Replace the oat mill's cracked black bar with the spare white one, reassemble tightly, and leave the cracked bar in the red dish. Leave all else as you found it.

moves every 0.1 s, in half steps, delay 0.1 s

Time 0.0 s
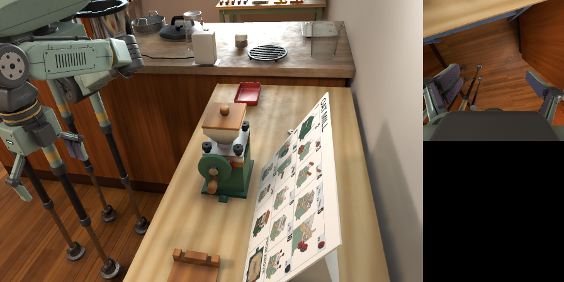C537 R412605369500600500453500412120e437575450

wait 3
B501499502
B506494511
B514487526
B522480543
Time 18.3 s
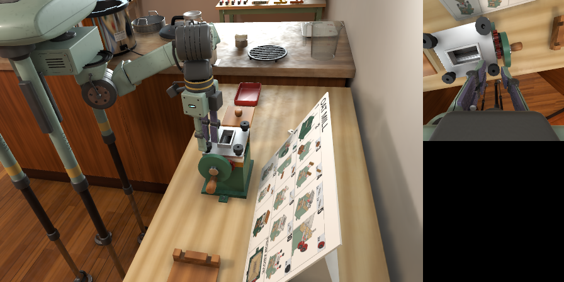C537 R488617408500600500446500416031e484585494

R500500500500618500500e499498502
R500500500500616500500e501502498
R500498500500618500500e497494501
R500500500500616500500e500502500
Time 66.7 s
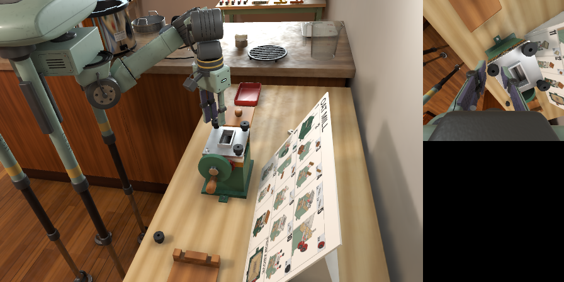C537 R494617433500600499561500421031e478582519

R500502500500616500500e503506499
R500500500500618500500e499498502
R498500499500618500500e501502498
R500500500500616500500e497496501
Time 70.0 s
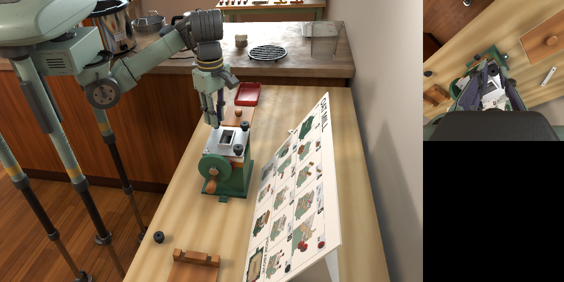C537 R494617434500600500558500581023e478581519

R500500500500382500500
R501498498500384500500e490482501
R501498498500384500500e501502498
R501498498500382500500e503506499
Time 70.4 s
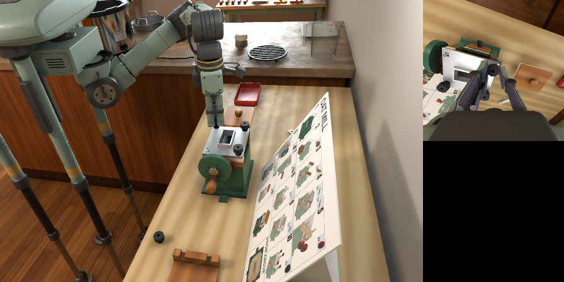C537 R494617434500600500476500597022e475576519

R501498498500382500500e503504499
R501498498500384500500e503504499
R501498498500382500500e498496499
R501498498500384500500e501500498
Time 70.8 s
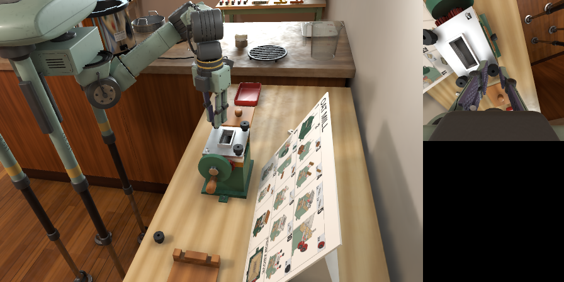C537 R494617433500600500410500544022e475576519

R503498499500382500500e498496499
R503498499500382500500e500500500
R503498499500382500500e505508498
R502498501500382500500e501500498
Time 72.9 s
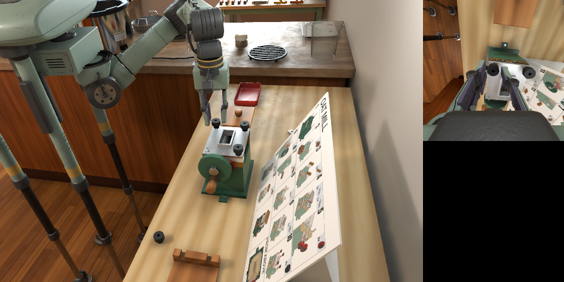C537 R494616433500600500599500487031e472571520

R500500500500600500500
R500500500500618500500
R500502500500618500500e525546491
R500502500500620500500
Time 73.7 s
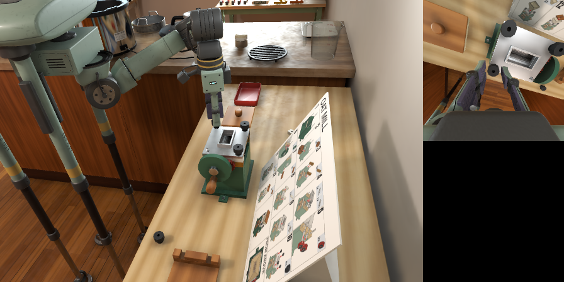C537 R494616433500600500484500401031e479584518

R500500500500620500500e500500500
R500502500500618500500e502504501
R500500500500618500500e499498502
R500500500500622500500e497496501
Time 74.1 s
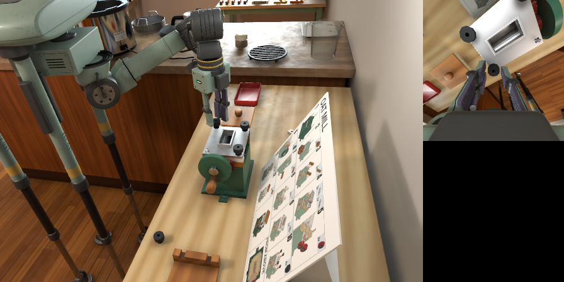C537 R494616433500600500419500441031e480585518

R500500500500622500500e499500502
R500500500500620500500e497494501
R500500500500618500500e501500498
R500500500500620500500e500500500
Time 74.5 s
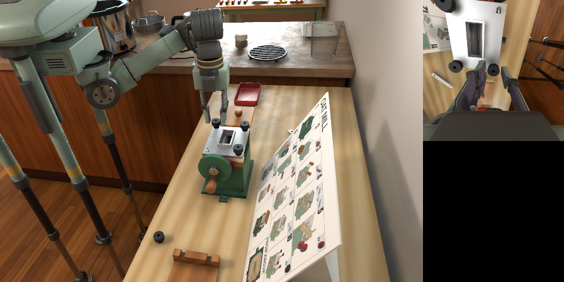C537 R494617433500600500404500527031e479584518

R500500500500620500500e503506499
R500500500500620500500e499500502
R500500500500622500500e500500500
R500500500500620500500e499498502
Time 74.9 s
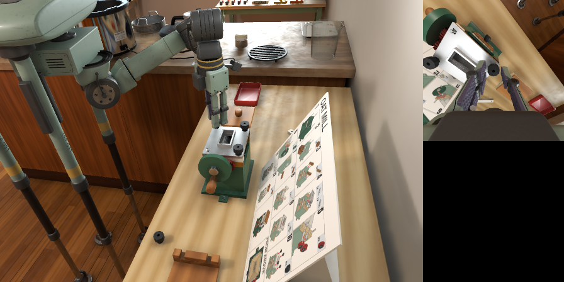C537 R494617433500600500461500592031e479584518

R500500500500612500483e500500500
R500500500500570500500e499498502
hold
hold
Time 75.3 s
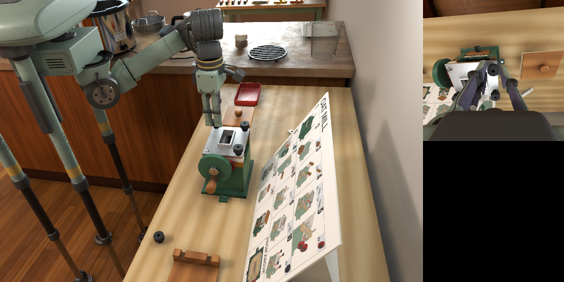C537 R494617434500600500535500594023e479584518

hold
hold
hold
hold
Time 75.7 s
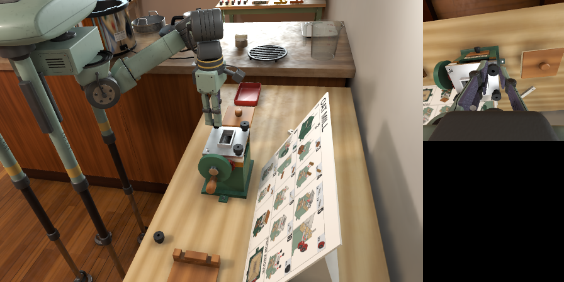C537 R494617434500600500535500594023e479584518

hold
hold
R500500500500452500500e491482504
R500500500500402500500e480462507
R501500498500380500500
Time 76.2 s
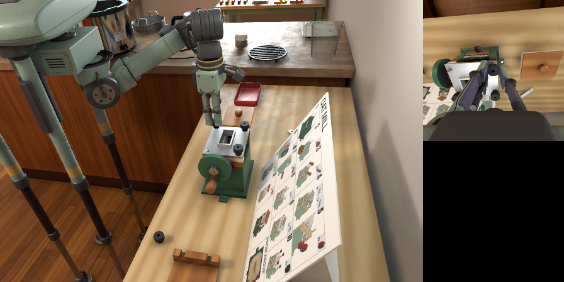C537 R494617434500600500512500599022e477580519

R501498498500378500500
R501498498500382500500e487478502
R501498498500380500500e498496499
R501498498500380500500e504506497
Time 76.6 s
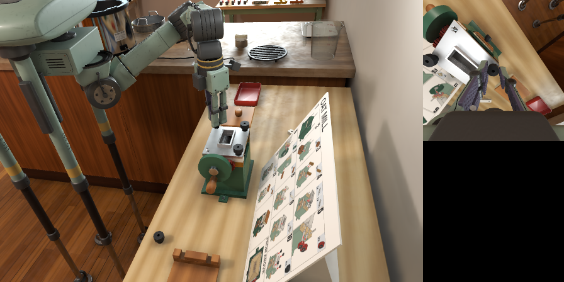C537 R494617434500600500438500578022e475576519

R501498498500382500500e501500498
R501498498500378500500e501500498
R503496499500378500500e498494499
R503496499500382500500e501498498
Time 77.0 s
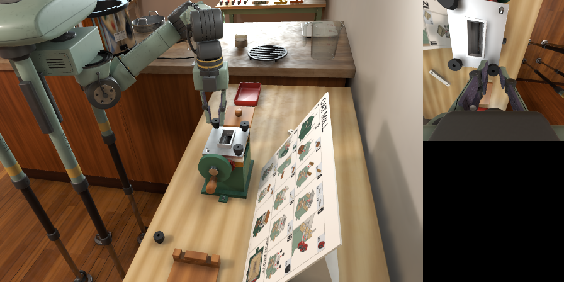C537 R494617433500600500400500500022e475576519

R502496501500380500500e504504497
R502496501500378500500e499498497
R502496501500380500500e499500497
R502494501500378500500e502502496
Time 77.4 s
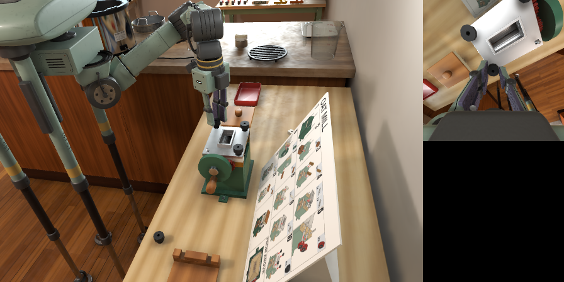C537 R494616433500600500437500422022e475575519

R502494501500380500500e500496496
R500492500500378500500e501498498
R500498500500380500500e501500498
R500500500500378500500e500500500
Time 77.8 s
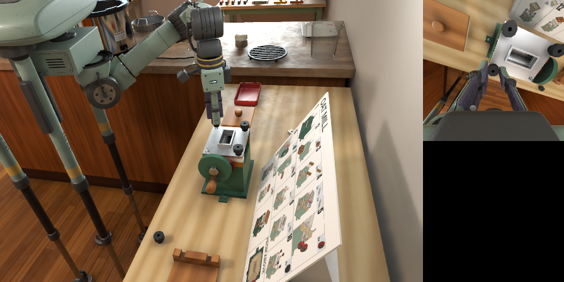C537 R494615433500600500533500405022e475575519

R500498500500380500500e495492502
R500496500500378500500e495492502
R500498500500386500500
R500500500500428500500
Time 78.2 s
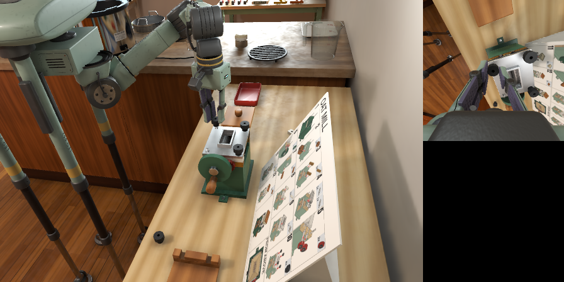C537 R494615433500600500594500466022e473573519

hold
R500498500500496500500
hold
R500498500
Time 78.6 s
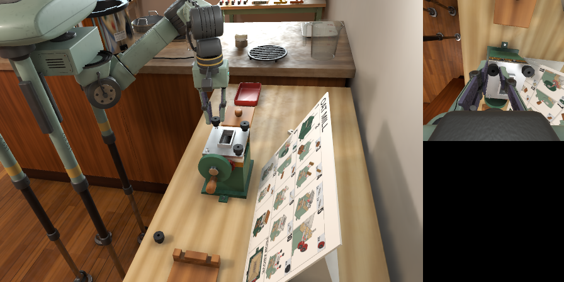C537 R494615433500600500599500487022e473572519

R500484500
R498470504500506500500
R493470526500540500500
R486478550500576500500
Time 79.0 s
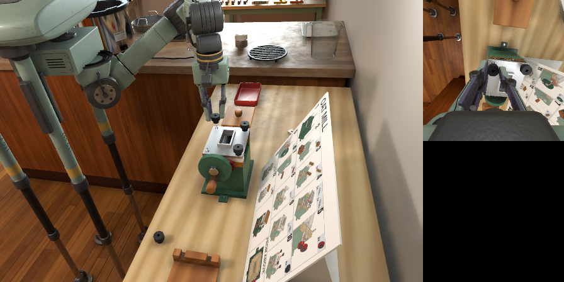C537 R494611434500600500598500481022e472572520

R484492562500594500500e503544548
R485506565502602501500e503552548
R484520562502606501500e492540552
R486530559502604501500e479522555
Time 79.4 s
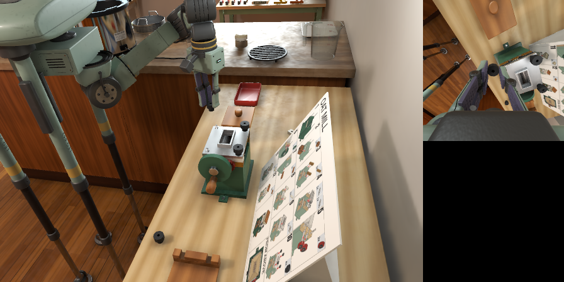C537 R491610447500600499562499422022e472582532

R485536556502604501500e475520554
R486540554502604501500e469518556
R486544554500606500500e465516556
R485544551500604500500e464516553
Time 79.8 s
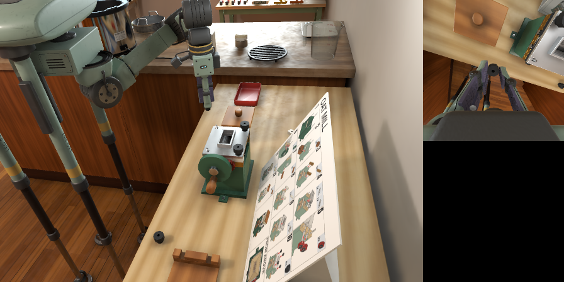C537 R488618459500600500490500401022e465585544

R488546546500604500500e462512548
R489552540502606501500e463508541
R492562532502606501500e479528534
R494570524500600500500e483530527
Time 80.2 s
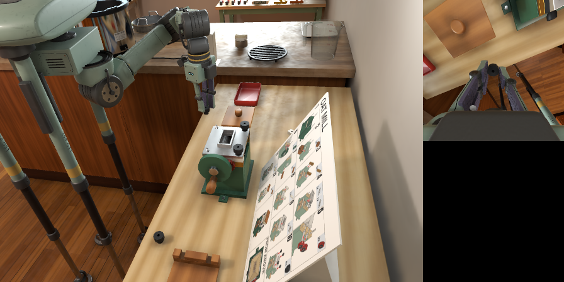C537 R485627468500600500430500429022e459588552

R497576514500572500500e488530521
R499576506500540500500e498538515
R499560502500516500500e502530508
R500540500
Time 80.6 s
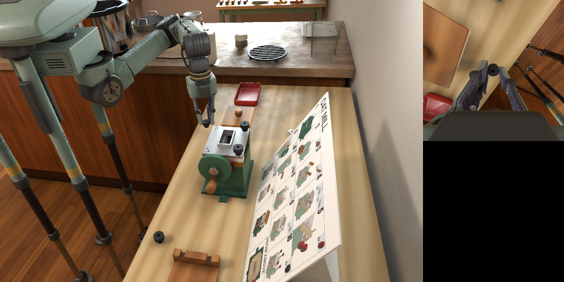C537 R484645471499600500403499477022e457597557

R500526500
R500518500
R500512500
R500506500500500500516
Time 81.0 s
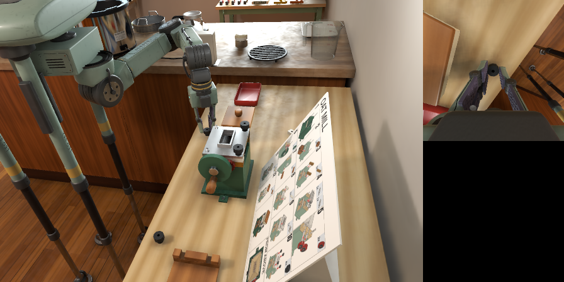C537 R484650471500600500403500478022e458599557

hold
hold
hold
hold
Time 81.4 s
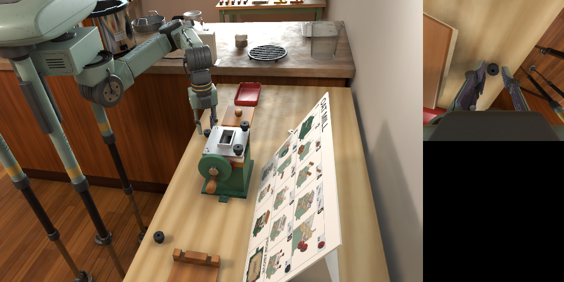C537 R484651471500600500403500478038e458599557

hold
R500478500
R500454500
R500422500500502500500
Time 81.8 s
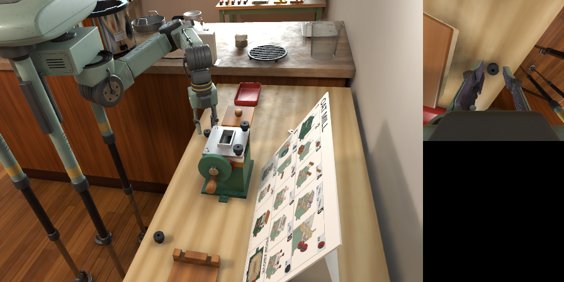C537 R484649471500600500403500478039e458598557

R502398496500508500500e499452486
R512396482500534500500e515454469
R524406465500566500500e522446455
R532432451500588500500e537464445
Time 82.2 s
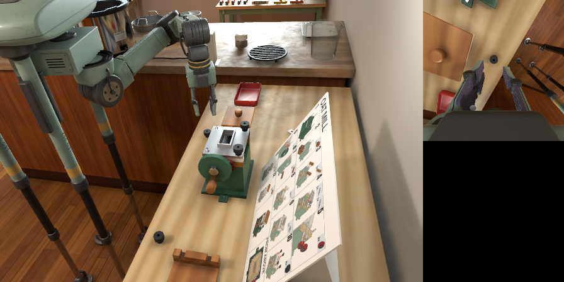C537 R486630470500600500401500489039e458590553

R536450447500600500500e550488438
R538462443500608500500e545488438
R538468443500606500500e541490438
R538470443501606498500e535484437
